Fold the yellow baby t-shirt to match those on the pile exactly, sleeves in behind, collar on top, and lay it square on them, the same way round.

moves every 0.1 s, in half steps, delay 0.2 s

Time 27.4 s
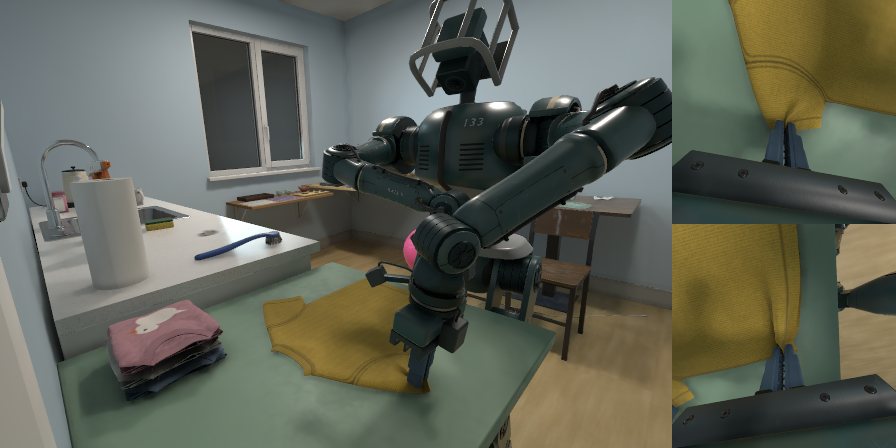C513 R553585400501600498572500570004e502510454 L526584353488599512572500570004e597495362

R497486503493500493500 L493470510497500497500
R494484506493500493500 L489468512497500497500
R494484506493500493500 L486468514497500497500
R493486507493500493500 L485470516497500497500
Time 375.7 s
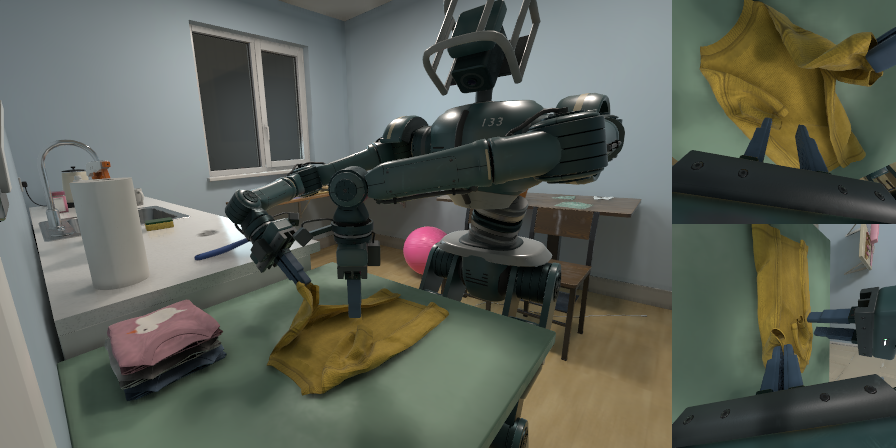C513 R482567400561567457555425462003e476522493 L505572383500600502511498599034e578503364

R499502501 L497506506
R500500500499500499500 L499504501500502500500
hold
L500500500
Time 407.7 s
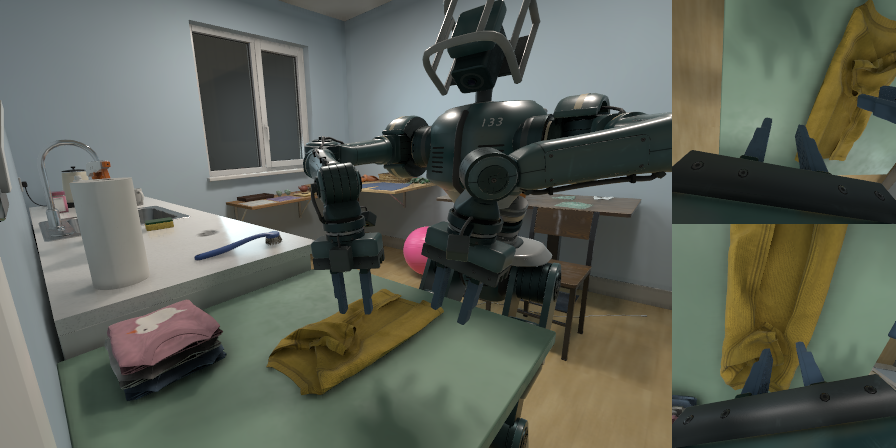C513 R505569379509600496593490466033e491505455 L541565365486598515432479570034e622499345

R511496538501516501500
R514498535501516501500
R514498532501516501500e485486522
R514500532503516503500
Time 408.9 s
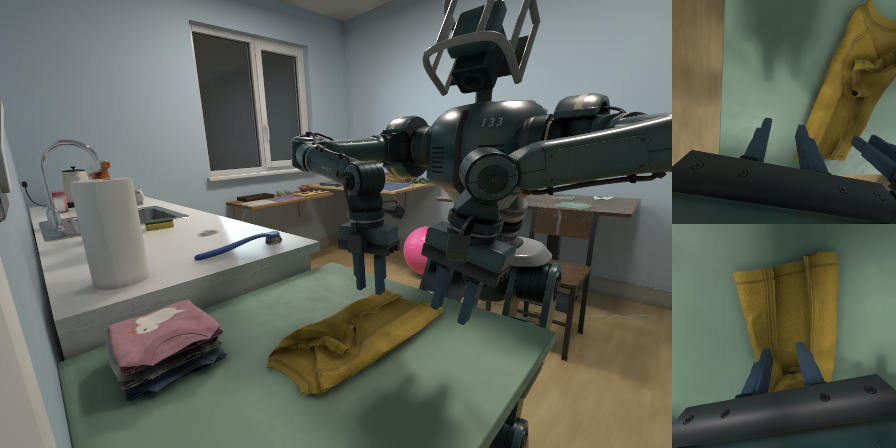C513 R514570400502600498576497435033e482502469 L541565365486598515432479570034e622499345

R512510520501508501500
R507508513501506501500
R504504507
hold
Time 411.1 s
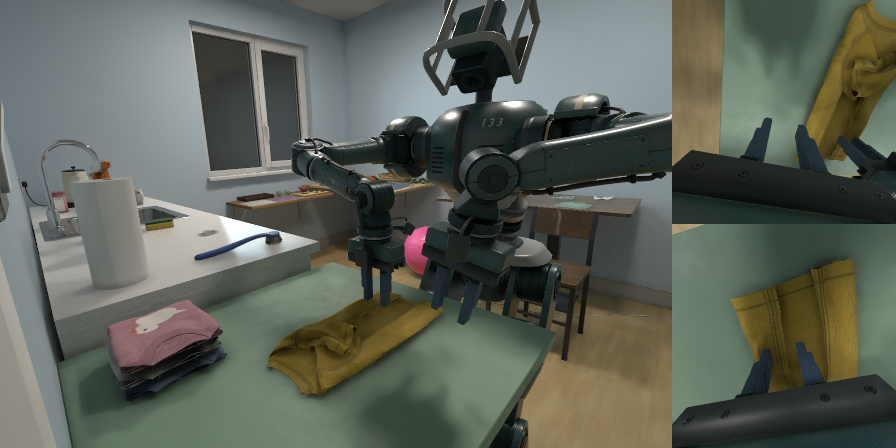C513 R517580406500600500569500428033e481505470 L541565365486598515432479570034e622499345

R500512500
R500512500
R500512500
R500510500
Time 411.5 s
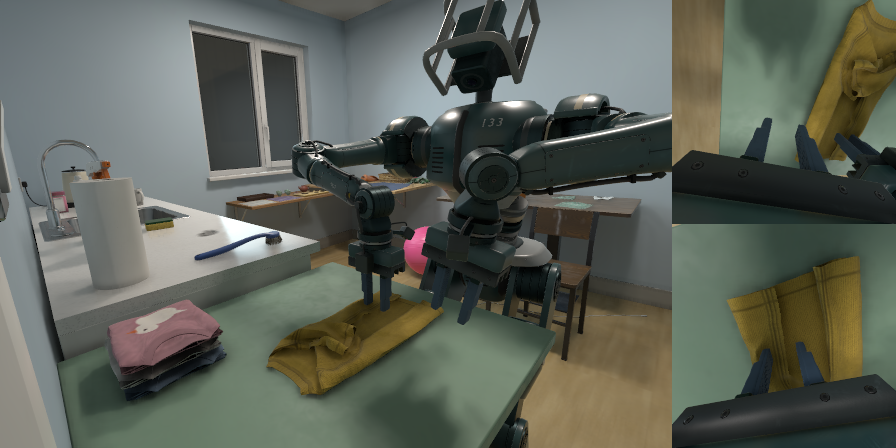C513 R517582406500600500569500428033e481507469 L541565365486598515432479570034e622499345

R500508500
R500506500
R500504500
hold
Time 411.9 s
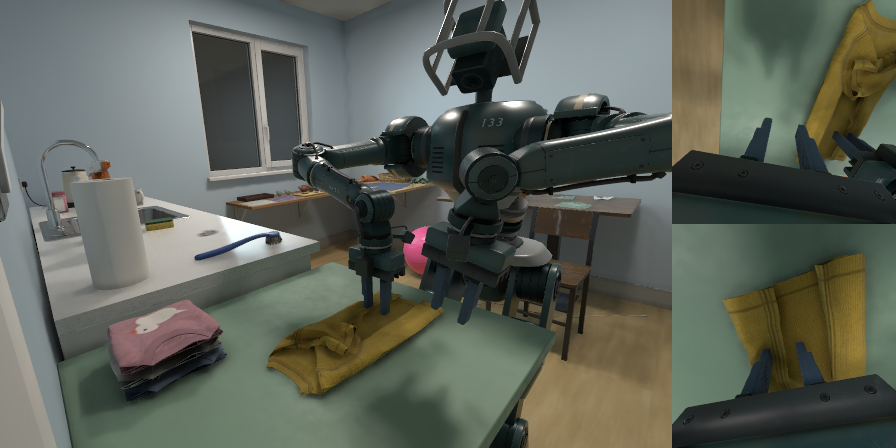C513 R517584406500600500570500428033e482508469 L541565365486598515432479570034e622499345

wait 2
R499500501500500500497
R497500503500500500493
R497500503
R497500503500500500496
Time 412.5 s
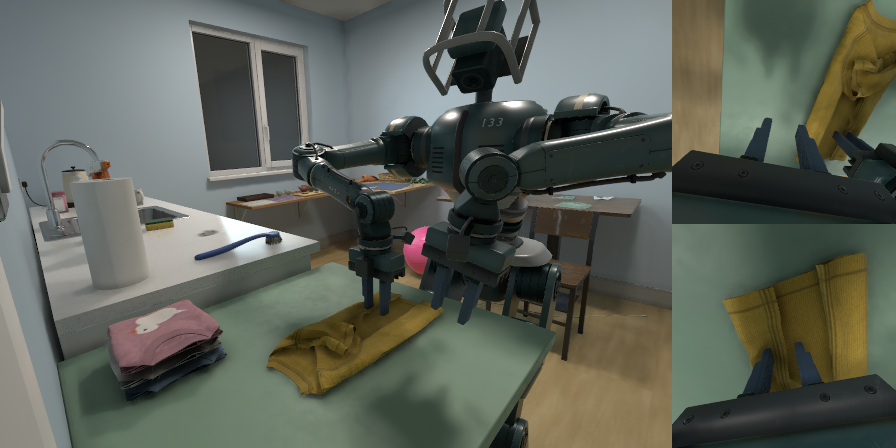C513 R517585407500600500570500428027e482508469 L541565365486598515432479570034e622499345

R497500503
R496500504500500500496
hold
R497500503500500500496
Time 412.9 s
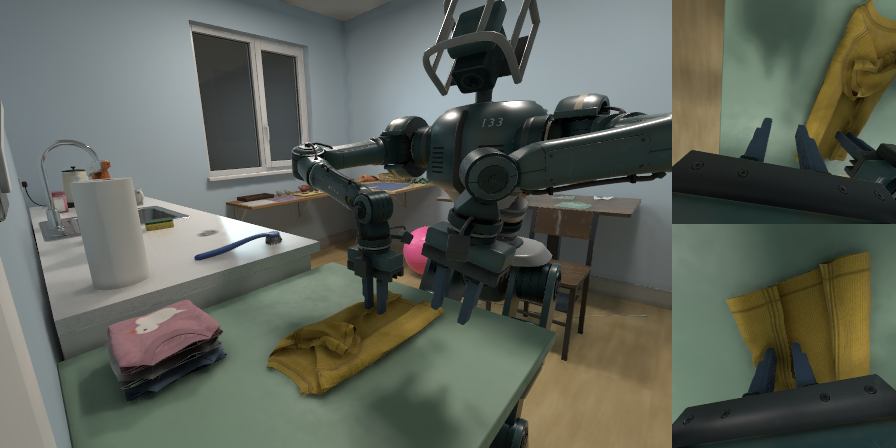C513 R517585407500600500570500428019e481508470 L541565365486598515432479570034e622499345

R497500503
R496500504500500500496
R496502504
R497502503500500500495
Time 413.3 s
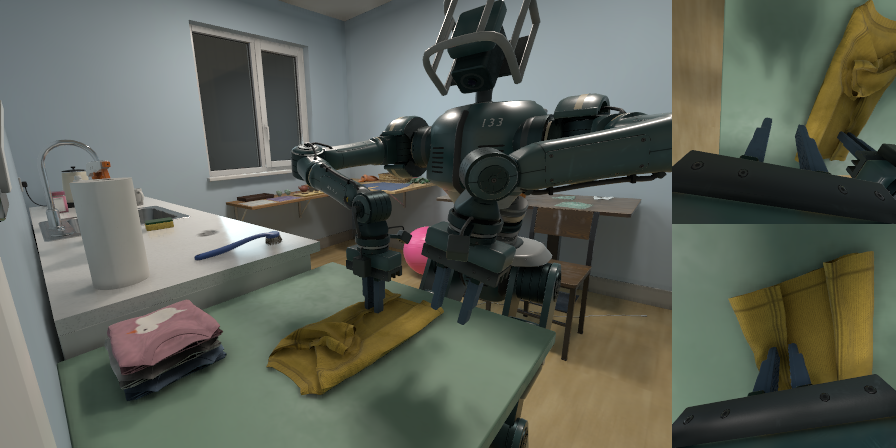C513 R516585408500600500570500428011e481508471 L541565365486598515432479570034e622499345

R497500503500500500495
R496500504
hold
hold
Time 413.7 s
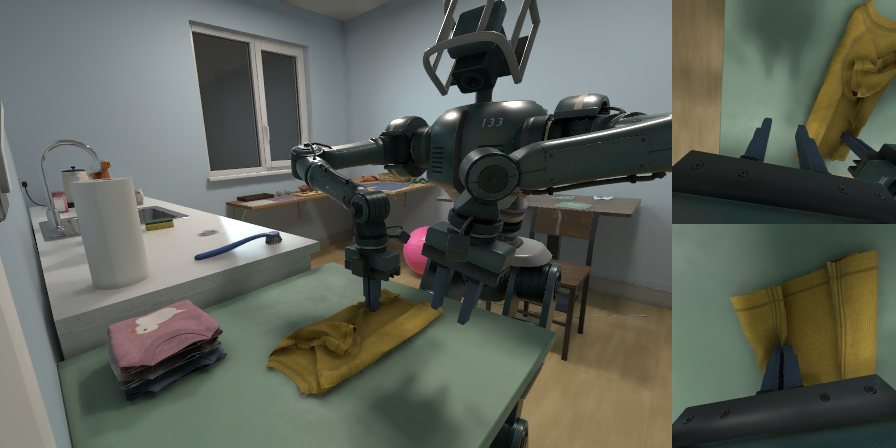C513 R515585409500600500570500428003e480508472 L541565365486598515432479570034e622499345

hold
R499498501
R497496503499500499500
R494492503497500497500
R494490503497500497500
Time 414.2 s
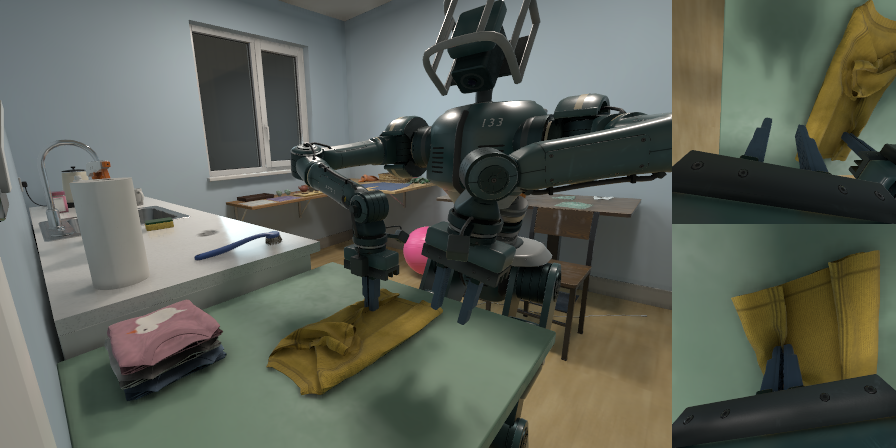C513 R515584409500600500570500428003e480508472 L541565365486598515432479570034e622499345

R496484504496500496500
R496480504496500496500
R496478504
R499478501503500500500
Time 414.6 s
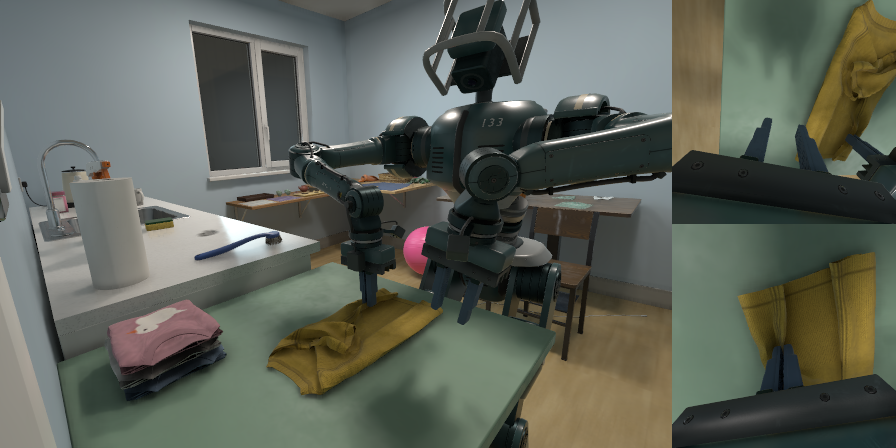C513 R514582410502600497569496428003e479507475 L541565365486598515432479570034e622499345

R501480499506500503500
R503484497506500506500
R503492497506500506500
R503498497507500507500
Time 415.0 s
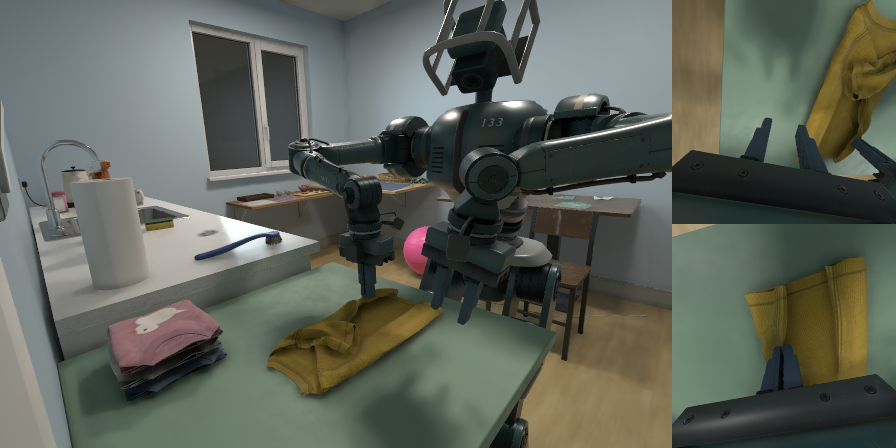C513 R513578410502600499569498428003e478505476 L541565365486598515432479570034e622499345

R506504494507500507500
R508506494506500506500
R510506493506500506500e512496476
R508506491506500506500e512492476
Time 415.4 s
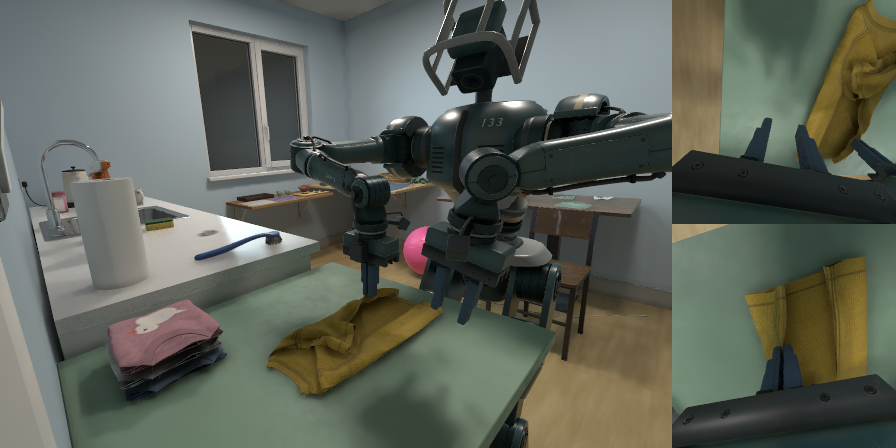C513 R514577409497600504569505428003e480504471 L541565365486598515432479570034e622499345

R508508491504500507500
R507512493506500506500
R507512493506500506500
R506516494506500506500
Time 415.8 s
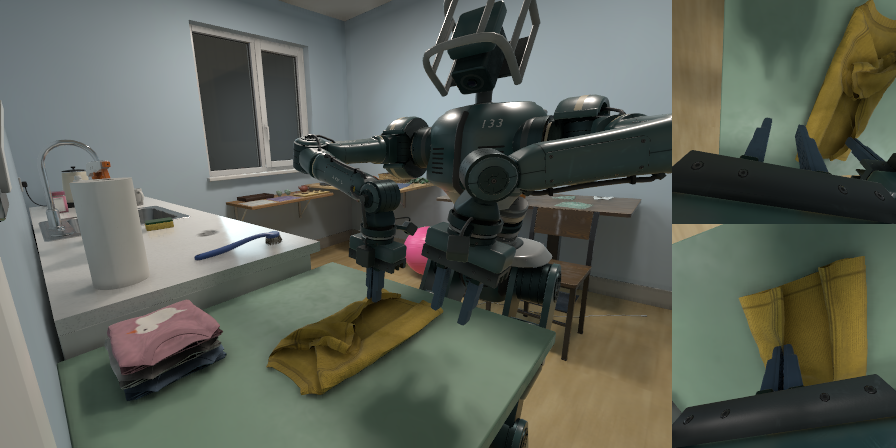C513 R516579408493599508569510428003e483503466 L541565365486598515432479570034e622499345

R506516494504500504500
R504514496504500504500
R503508497
R501506499501500501500
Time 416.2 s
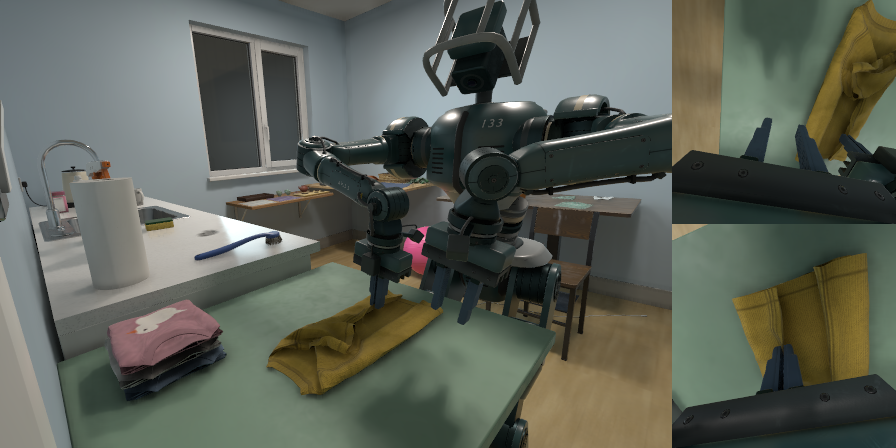C513 R517582406490599512569515429003e486505462 L541565365486598515432479570034e622499345

hold
hold
hold
R501496499
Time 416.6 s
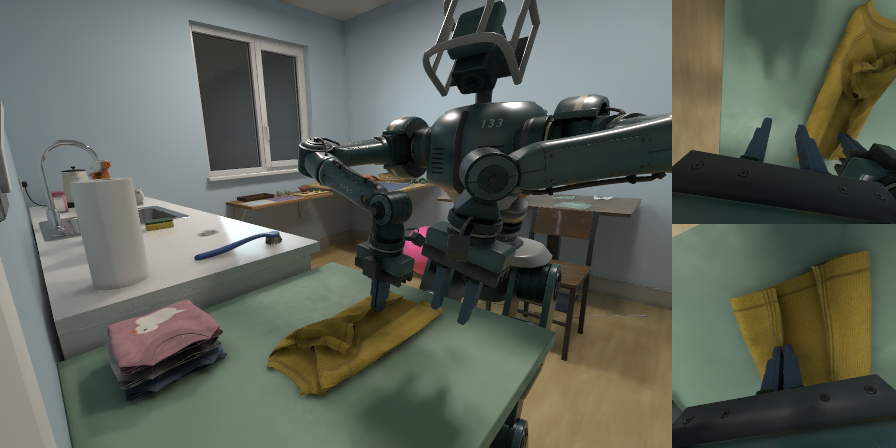C513 R518583406488599513568517429003e487505460 L541565365486598515432479570034e622499345

R503494497
R506494497499500501500
R506496497
R504500496
R504502496
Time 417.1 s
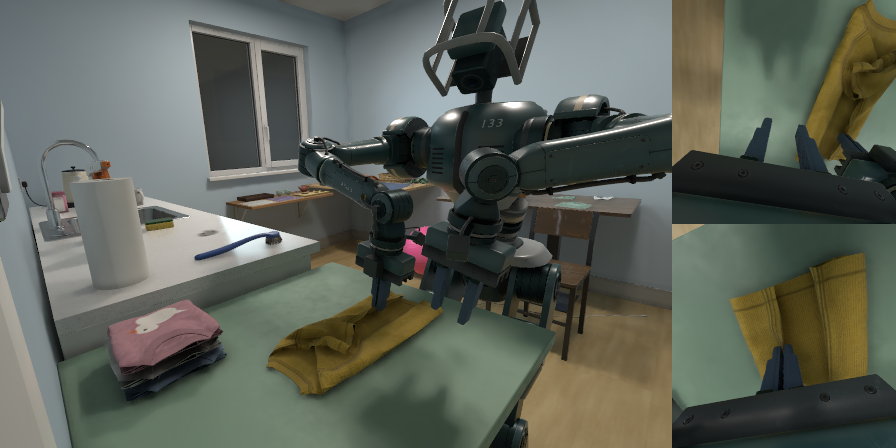C513 R518582406488599512568517429003e487505460 L541565365486598515432479570034e622499345

R504506496
R504506496500500500509
R504504496
R506500494500500500513
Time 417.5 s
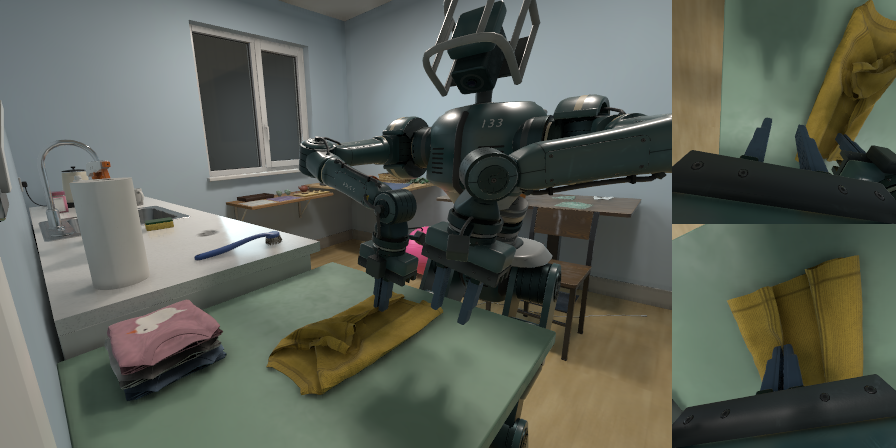C513 R519582405488599512568517429003e488505459 L541565365486598515432479570034e622499345

R507498493
R507498493500500500510
R507500493
R506500494500500500506
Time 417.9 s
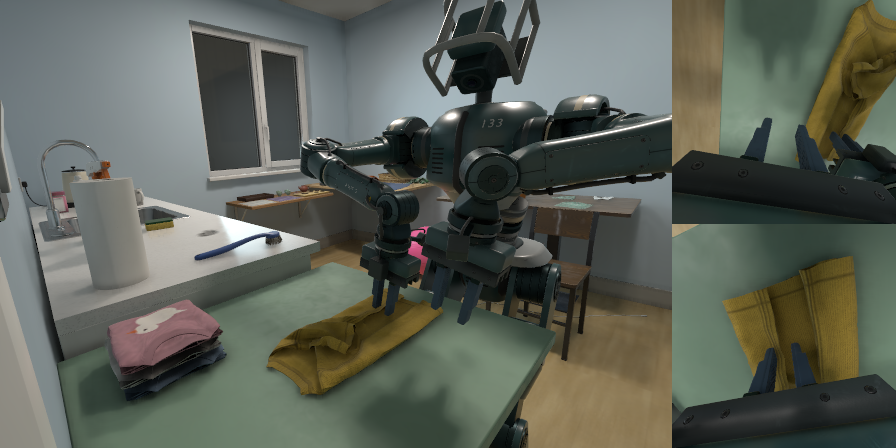C513 R520583403488599512568517429022e489506458 L541565365486598515432479570034e622499345

R503496497
R501492499
R500484500499500499500
R500478500497500497500
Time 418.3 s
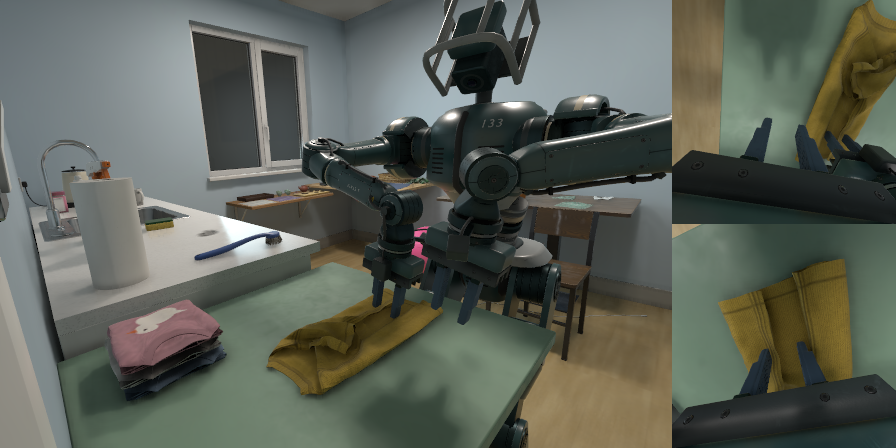C513 R521582402488599512568517429036e490506457 L541565365486598515432479570034e622499345

R500470500496500496500
R500464500494498494500
R496466502494500494500
R493470502493500493500
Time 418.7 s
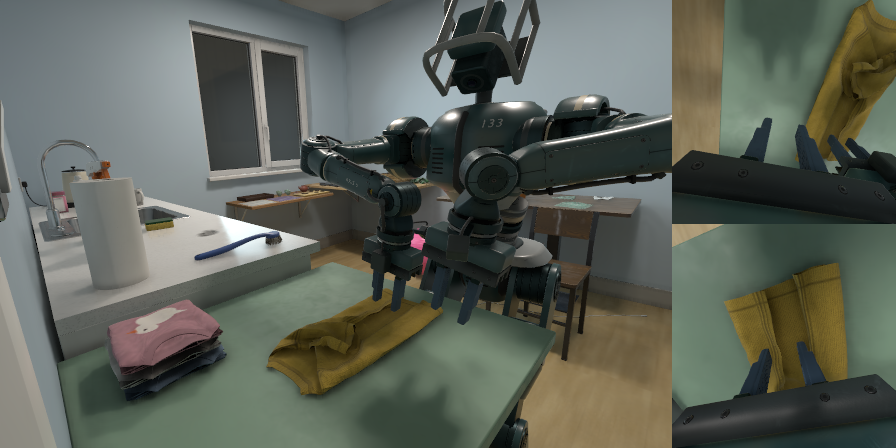C513 R522578402490599510569515429036e488504458 L541565365486598515432479570034e622499345

R484476502491500492500 L497500500
R477480503490500490500e478490534 L494502500
R466484504490500490500e474492544 L489502497
R456484505490500490500e476494546 L483504495
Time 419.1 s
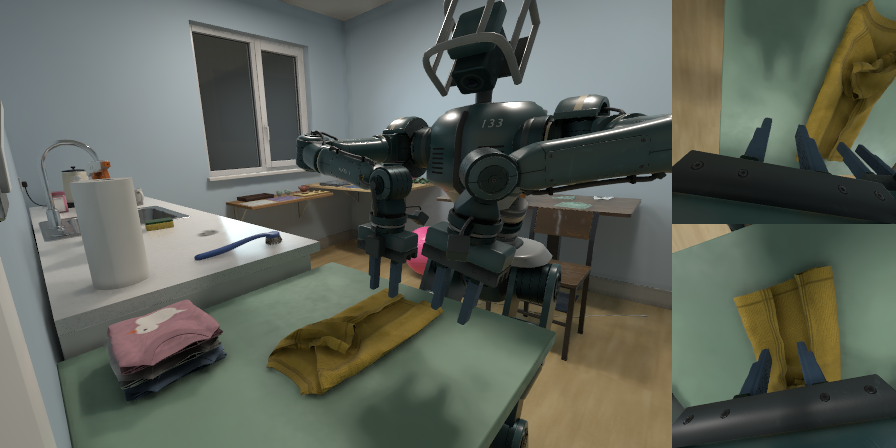C513 R520572403494600505569507428036e485502463 L541565365486598515432479570034e622499345

R451488505491500489500 L476506494499500499500
R446486504491500489500 L470502494
R444488504490500490500 L467502494
R442492506490500490500 L467506494
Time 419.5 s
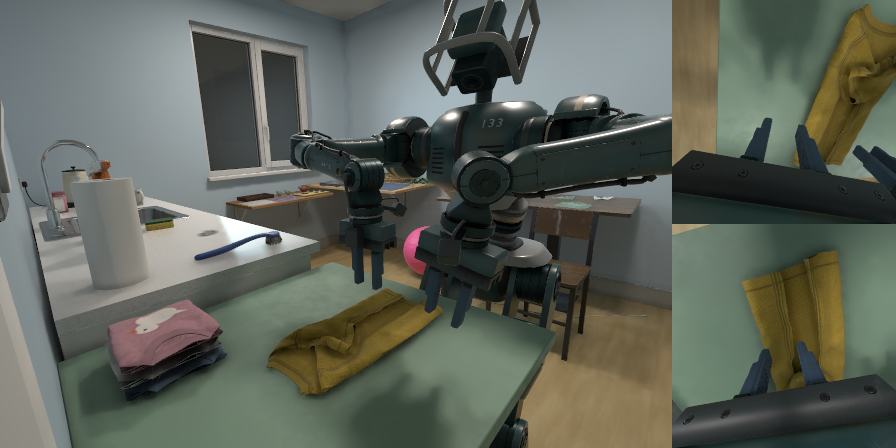C513 R512568404502600498569497428036e480500472 L537566364486598515432480570034e618500345

R445496503490500490500 L467506494
R448496500490500490500 L467504491
R453498497491500492500 L467506491499500499500
R456500494491500492500 L466506492
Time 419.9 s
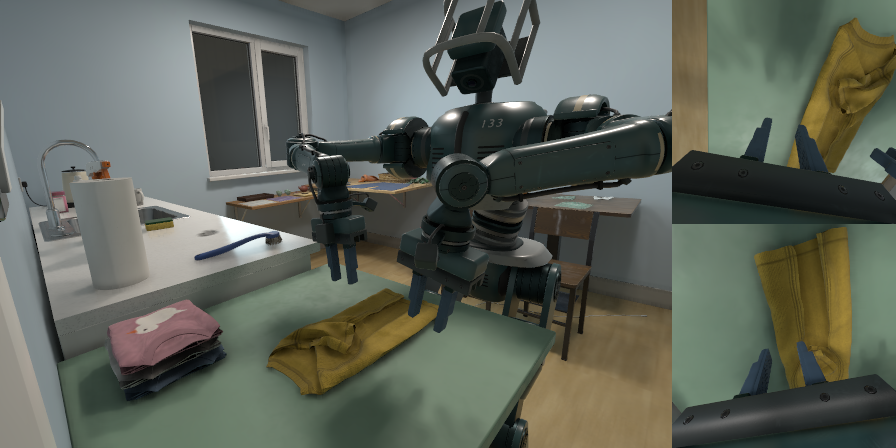C513 R500567404509599490569487429036e476502482 L530567363487598514432481570034e612500346

R456502491493500493500 L466506492
R457502490493500493500 L466504492
R459504485494500494500 L467504494
R456508483494500494500e501506499 L467504494
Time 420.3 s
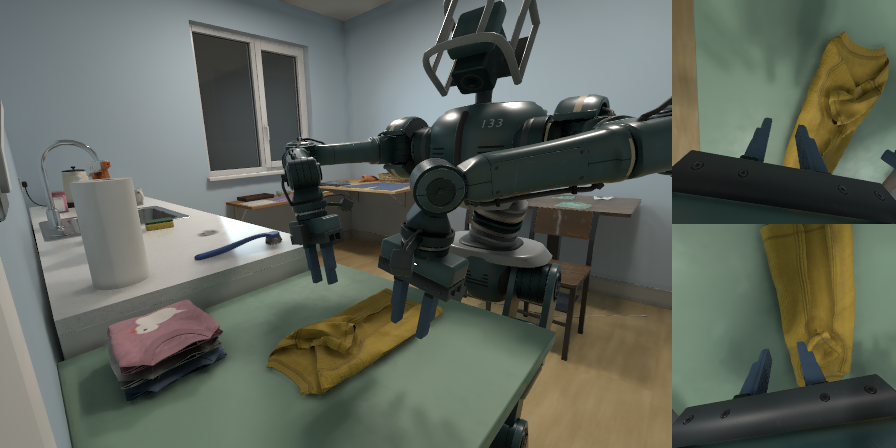C513 R490566403515598485568478430036e475505487 L523568361488598514431481570034e604502348

R456508480493500493500e503504491 L467506491497500500500e468500511
R457510478493500493500 L467506491
R461510480494500494500 L467504494
R467512482496500496500 L469508495
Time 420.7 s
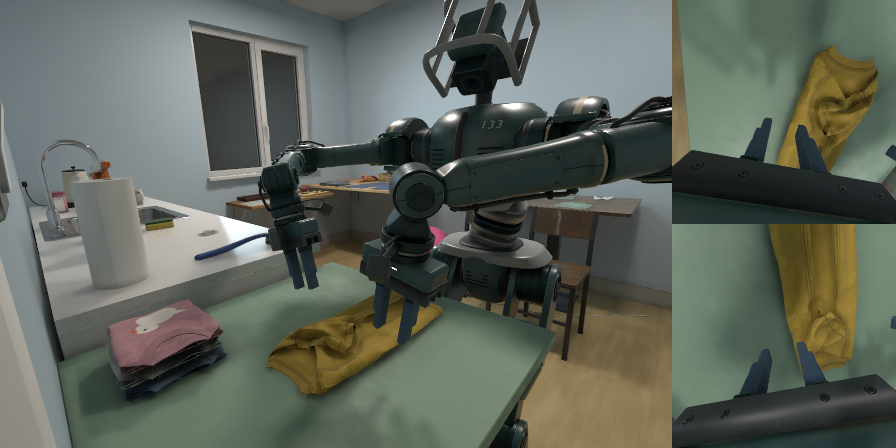C513 R481568400519596480567472431036e475506486 L517569359488598513431482571034e598503351

R474508484494500497500 L473504494
R481508488 L480502495
R487504490499500499500 L487502496
R490502493499500499500 L491502497
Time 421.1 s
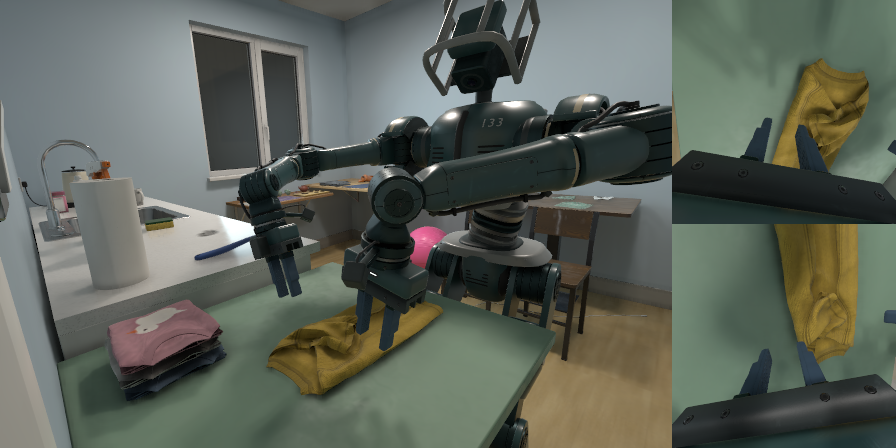C513 R474570396523594476566467432036e476509483 L510570358488598513431482571034e591504354

hold
hold
hold
hold
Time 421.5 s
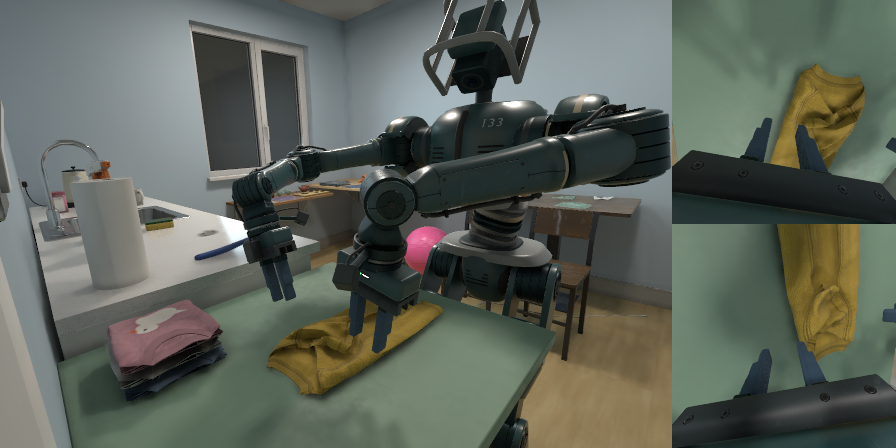C513 R471571395524594475566466433036e477510481 L508570357488598513431482571034e589504355

hold
L499500501499500499500
L496502502
L492502503497500497500
L490504504
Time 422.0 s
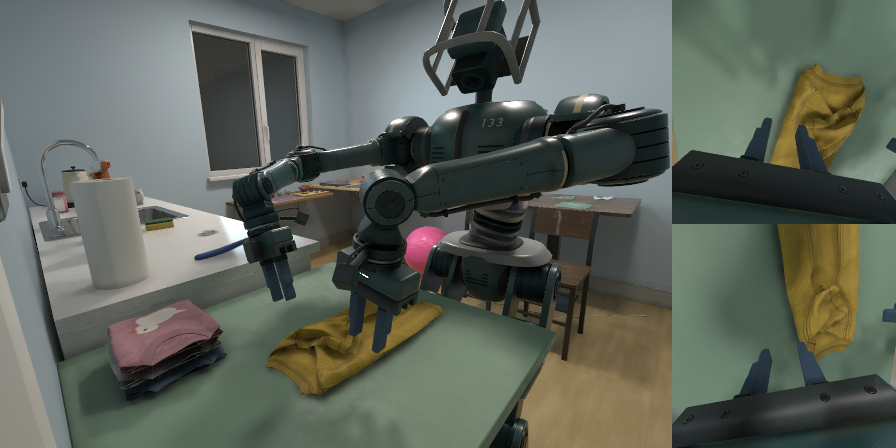C513 R472571395524594475566466433036e477510481 L508570357488599512431483571034e589504356

L492504506497500497500
L493506504497500497500
L490506504497500497500
L490506504497500497500
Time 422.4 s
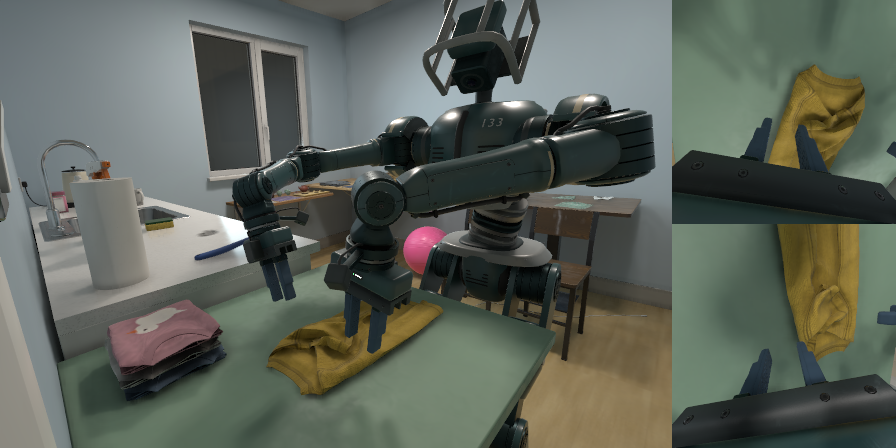C513 R472571395524594475566466433036e477510481 L506571358490599510431486571034e586504357

L492506503497500497500
L493508504496500496500
L493508504
L493508504497500497500
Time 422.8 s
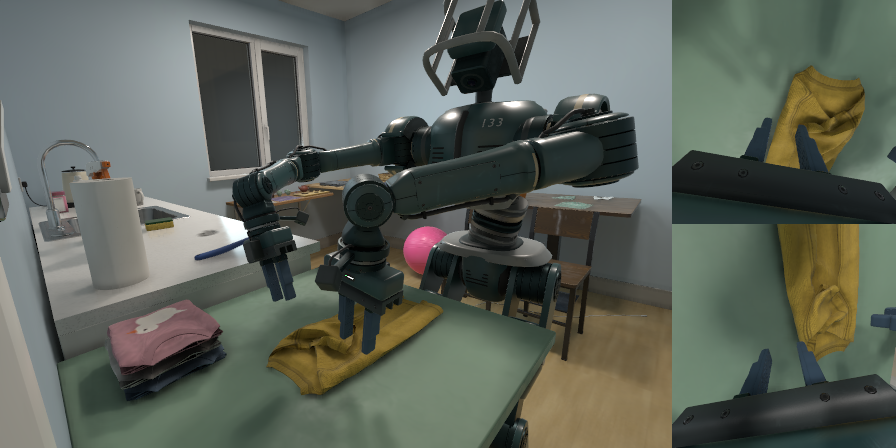C513 R472571395524594475566466433036e477510481 L504572359492599508431489571034e583504359

L493508502497500497500
L493510502496500496500
L494510503496500496500
L494510503497500497500
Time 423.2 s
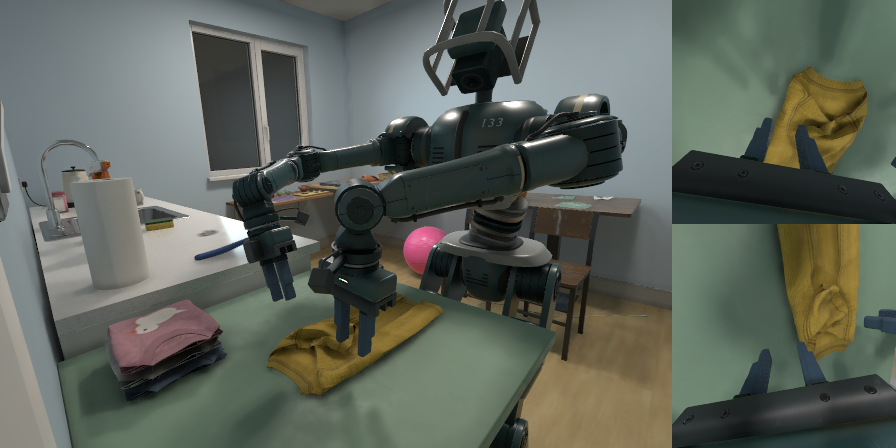C513 R472571395524594475566466433036e477510481 L503574359494600506431492571034e580505362

L494510503
L494510503
L494510500499500499500
L496510502
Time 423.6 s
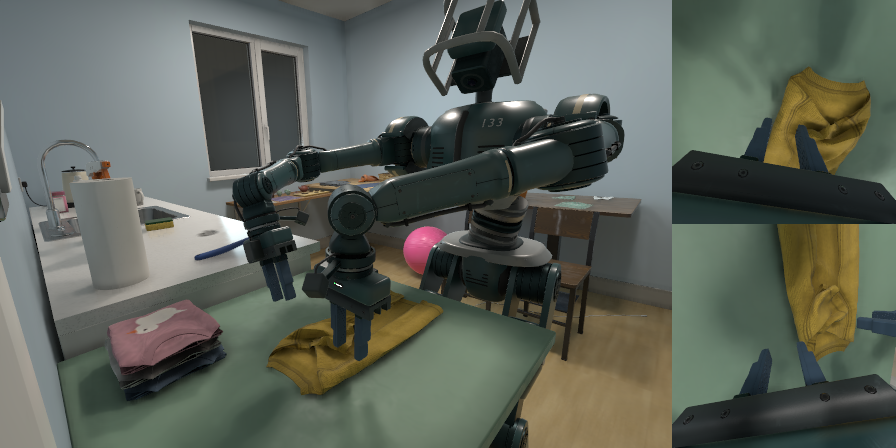C513 R472571395524594475566466433036e477510481 L502576360496600504431495572034e578506364

L496512502
L497512500
L497512500
L497512500
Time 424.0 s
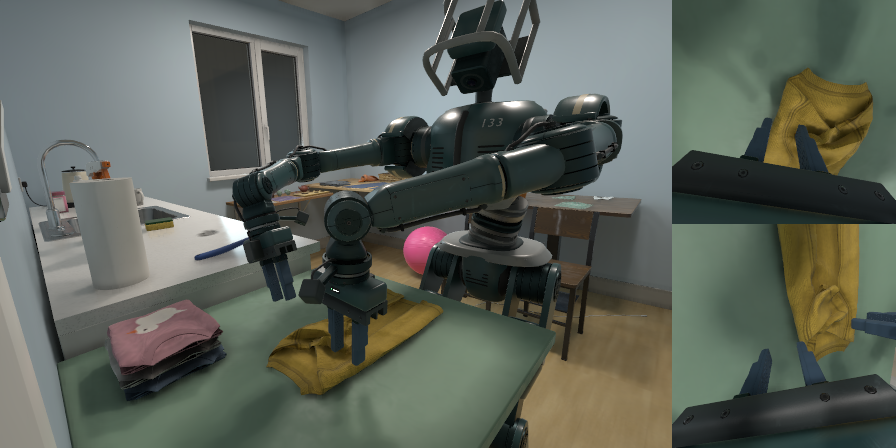C513 R472571395524594475566466433036e477510481 L501578360497600503431495572034e576507366

L499512501
L500512500
L500512500
L500512500
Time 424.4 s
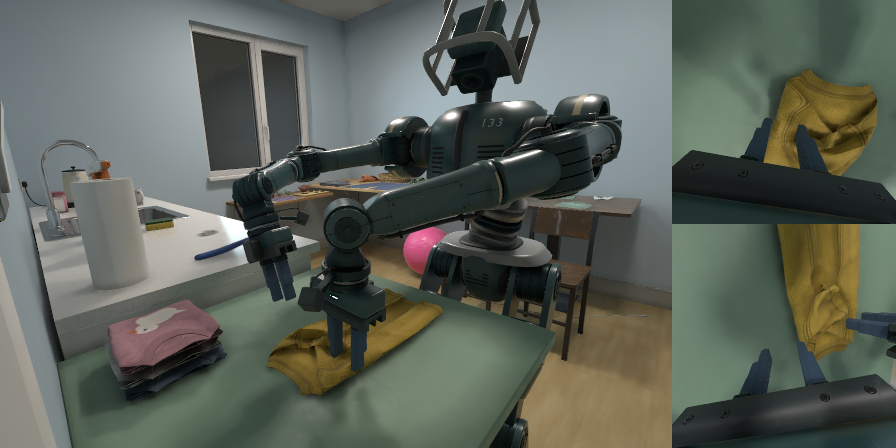C513 R472571395524594475566466433036e477510481 L500581361497600503431495572034e575509366

L499512501
L500512500
L500510500
L499508499
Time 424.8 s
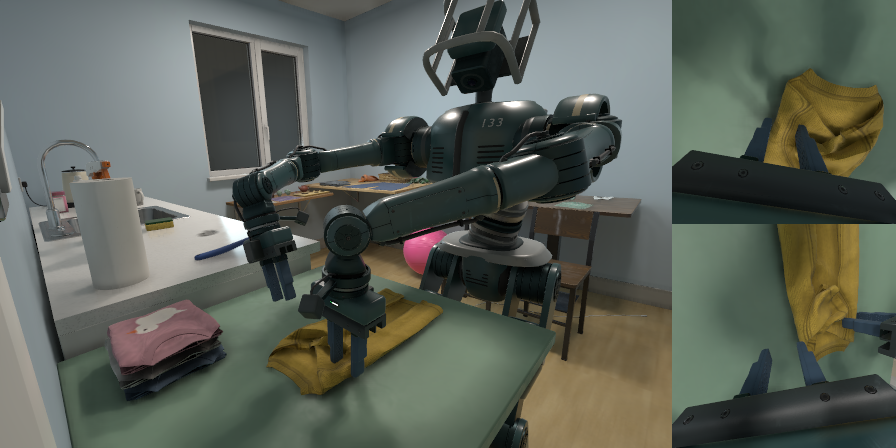C513 R472571395524594475566466433036e477510481 L500583361497600503431495572034e575510367

hold
L500502500
hold
hold
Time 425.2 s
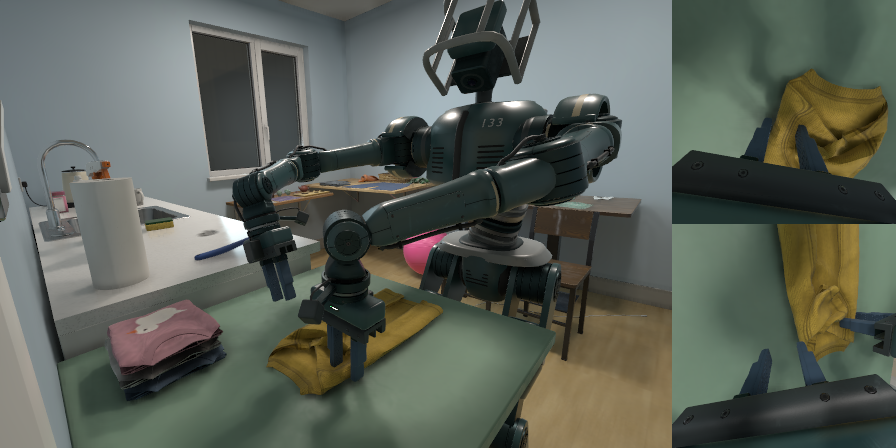C513 R472571395524594475566466433036e477510481 L500585361497600503431495572034e575511368

hold
L500502500
hold
L500504500
L500504500
L500504500500500500496
L500504500
L500506500
hold
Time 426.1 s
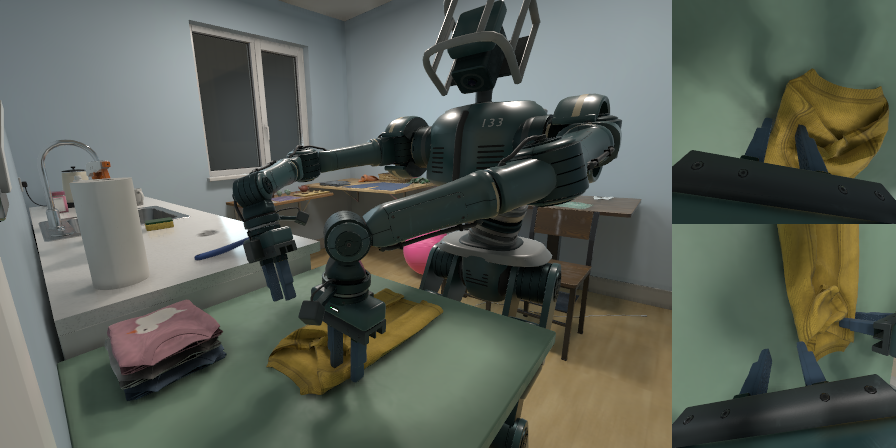C513 R472571395524594475566466433036e477510481 L500585361496600503431495572030e575512368

L500506500501500499496
hold
hold
hold
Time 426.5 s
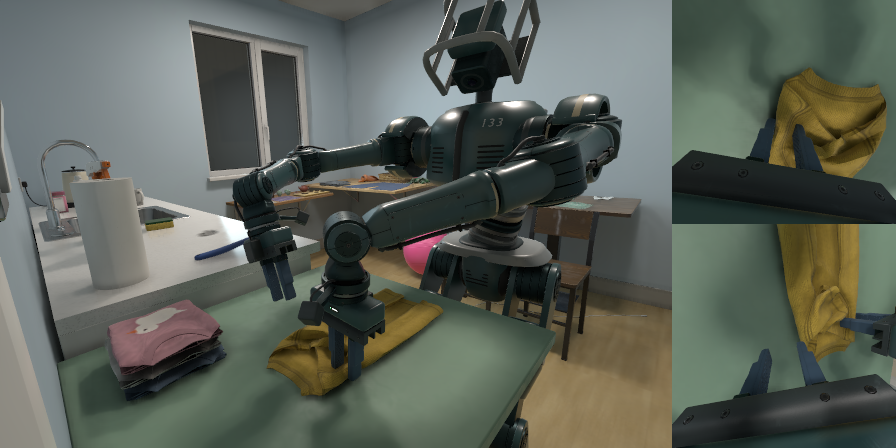C513 R472571395524594475566466433036e477510481 L500585361496600504431495572026e574512368

hold
hold
L500506500499500499496
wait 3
L503508500500500500496
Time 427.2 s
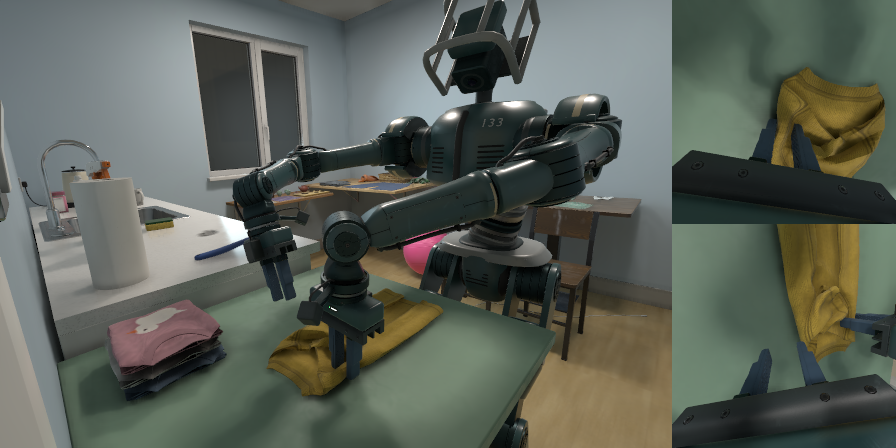C513 R472571395524594475566466433036e477510481 L500585361497600504431495572022e574512368

hold
L501506499499500499497
hold
L501508499499500499497
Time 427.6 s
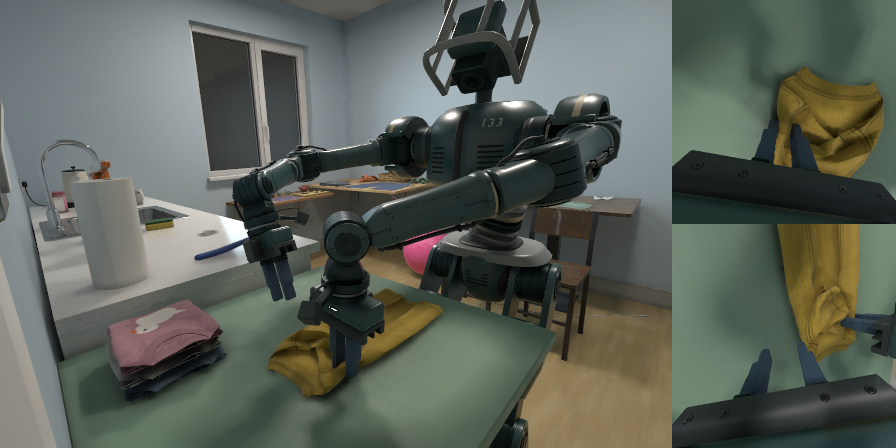C513 R472571395524594475566466433036e477510481 L500585361496600504431494572019e574512368

hold
L503506500
hold
L501508499500500497497
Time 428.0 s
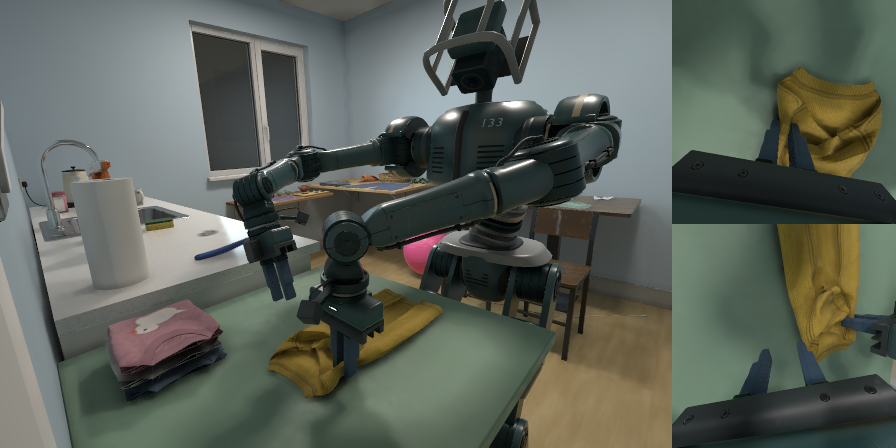C513 R472571395524594475566466433036e477510481 L500585361496600504431495572014e574512368

hold
L501506499
L503506500500500500500
L503506500500500500495
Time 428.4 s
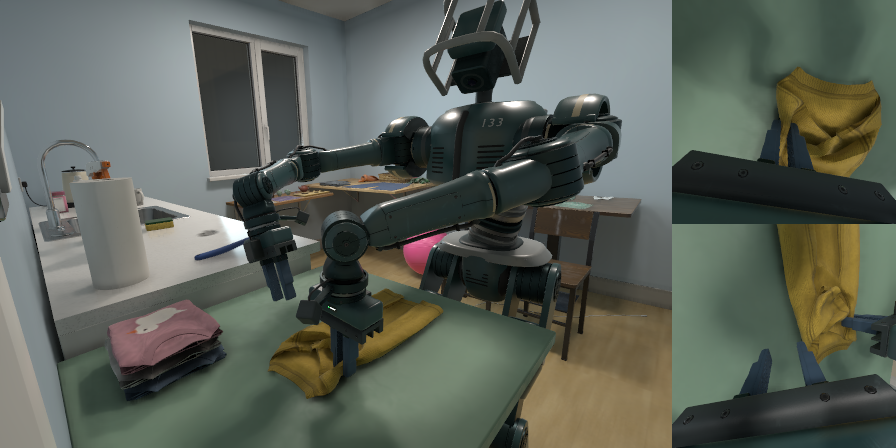C513 R472571395524594475566466433036e477510481 L500585361497600504431495572011e574512369

L501508499500500500495
L500508500
L500506500
hold
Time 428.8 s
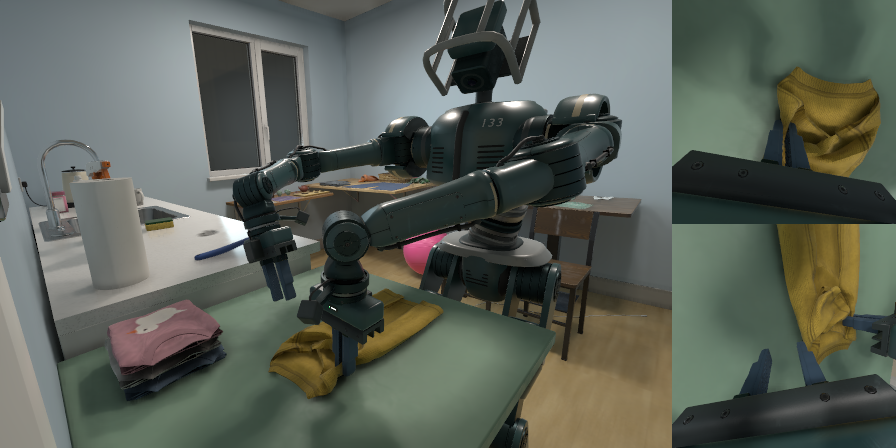C513 R472571395524594475566466433036e477510481 L500585361496600504431494572006e574512368

L500506500499500499490
hold
hold
hold
hold
